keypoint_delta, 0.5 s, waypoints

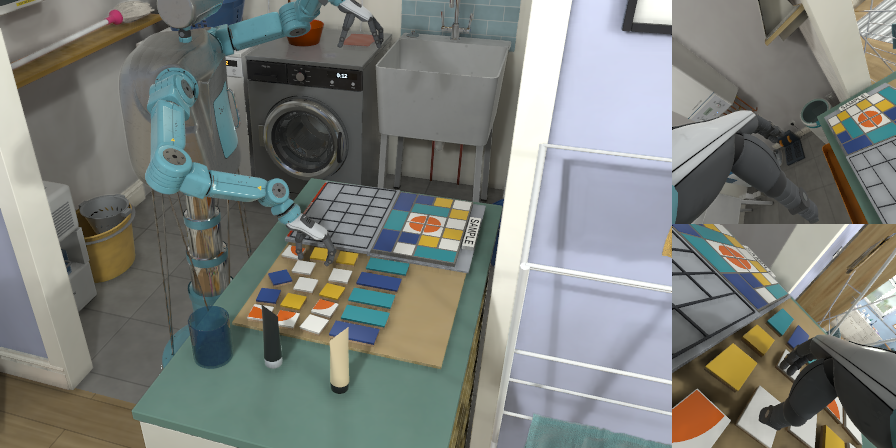R -70 1032 1508, 0 100 0, 96 0 -29, 63, tips 15 8 124, 21 85 126, 4 85 125. L 66 587 2004, 0 100 0, -100 0 4, 96, tips 15 12 123, 21 -106 124, 4 -106 125. Base. Camera 1084, -1 52 85, 100 1 0

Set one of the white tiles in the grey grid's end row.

R469508501496500500506500499t501500500i500500500m500500500 B500500500
